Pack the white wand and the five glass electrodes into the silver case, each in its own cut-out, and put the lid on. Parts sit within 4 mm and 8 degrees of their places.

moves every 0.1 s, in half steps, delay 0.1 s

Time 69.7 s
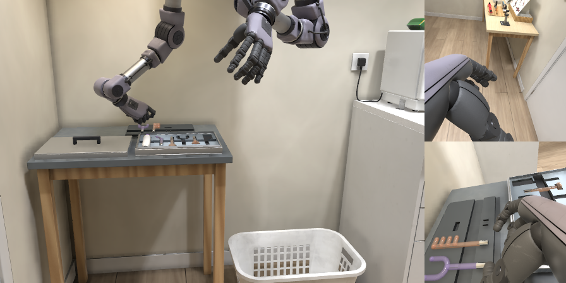C515 R423586642499571571598514488028t515517609i524577611m505543574r489540566l473538559e455502633 L505516465435576492470484594096t515512623i526395624m505394625r484394622l460398603e573498558

Rt500505500i499489500
Ri499495500
Ri499496500
hold
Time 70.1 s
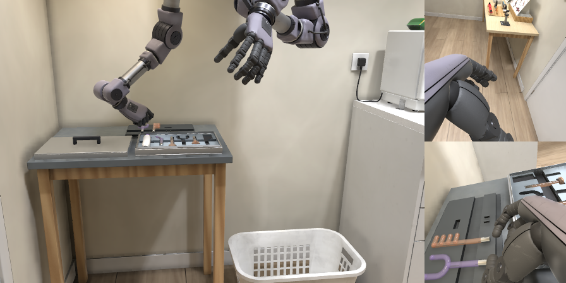C515 R423588643499570571598515487014t515525608i523565610m505543574r489540566l473538559e454502631 L505516465435576492470484594096t515512623i526395624m505394625r484394622l460398603e573498558

Rt500502500i500499500
Rt500504500
R499500502498500499500t501502499i500498499
R498506516494500498500t500501500i500500499
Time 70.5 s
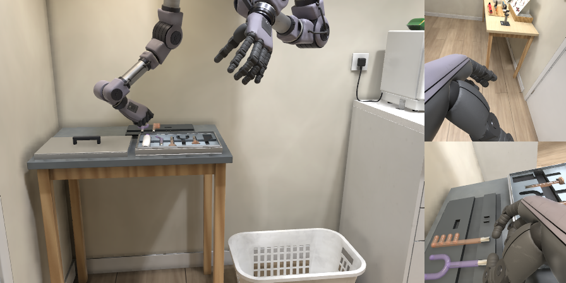C515 R423588642499570571598515487011t515527609i522564610m505543574r489540566l473538559e454502631 L505516465435576492470484594096t515512623i526395624m505394625r484394622l460398603e573498558

R497514534486502498500i500499500
R495518550467504500500t500501500i500501500
R493520558451504499500
R493518556443504497500i500501500
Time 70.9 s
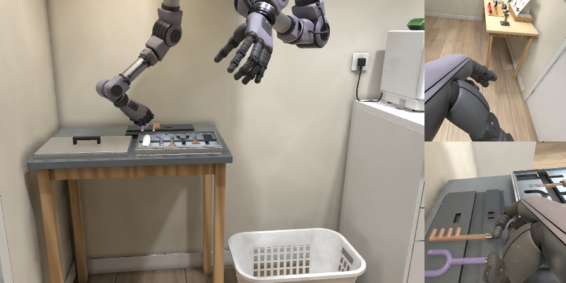C515 R422592650500581558598511483010t515528608i522563609m505543574r489540566l473538559e453499639 L505516465435575492470484594096t515512623i526395624m505394625r484394622l460398603e573498558

R494518546438504498500
R495522542440504499500
R496528540445504498500
R494536531461504500500
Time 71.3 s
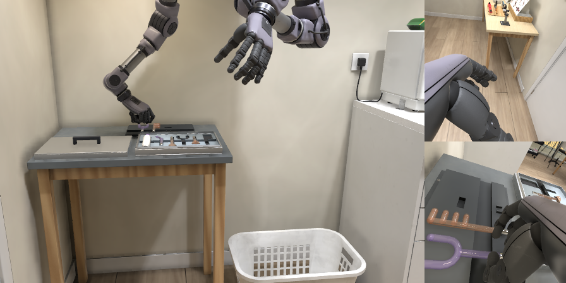C515 R422597659503598519597501478010t516528608i522564609m505543574r489540566l473538559e448491657 L505516465435576492470484594096t515512623i526395624m505394625r484394622l460398603e573498558

R492538521481502501500
R500532508492500500500
R501520502t500502500i500499500
R501508502t500505500i500495500
